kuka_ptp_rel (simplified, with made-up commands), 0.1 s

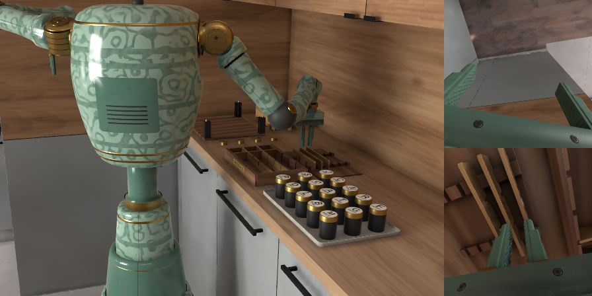R joints -8 39 27 95 86 -129 13, 283 -555 83, -1 0 -100, -27 96 0, 18. L joints 114 65 -115 103 130 -102 68, 425 369 304, 0 0 -100, 0 100 0, 110. Torso joints 524. Base. Camera -1687 -367 674, 95 6 -30, 7 -100 1

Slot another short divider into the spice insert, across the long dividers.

R: PTP_REL {A1 0.50, A2 0.33, A3 0.23, A4 -2.08, A5 -1.04, A6 1.44, A7 -3.86}
L: PTP_REL {A1 0.01, A2 0.04, A3 0.00, A4 0.05, A5 -0.02, A6 0.00, A7 0.02}
